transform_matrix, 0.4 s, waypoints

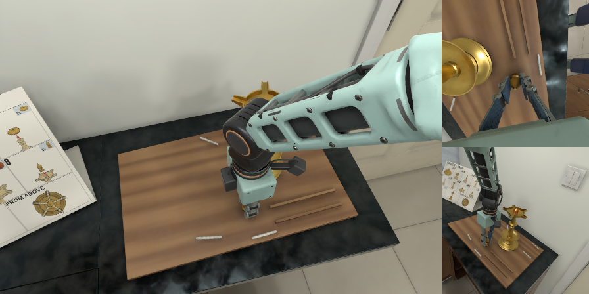R 450 56 44, 1 0 -100, -99 -14 -1, 25. Base. Camera 206 119 657, 55 -4 -83, -14 -99 -5
matrix: 0.136 -0.991 0.008 0.450 -0.991 -0.136 0.005 0.056 -0.004 -0.008 -1.000 0.044; gripper: 0.025
base: 0.000 0.000 0.000

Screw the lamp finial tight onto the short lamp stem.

matrix: 0.499 -0.866 0.010 0.451 -0.866 -0.499 0.004 0.055 0.001 -0.011 -1.000 0.185; gripper: 0.012
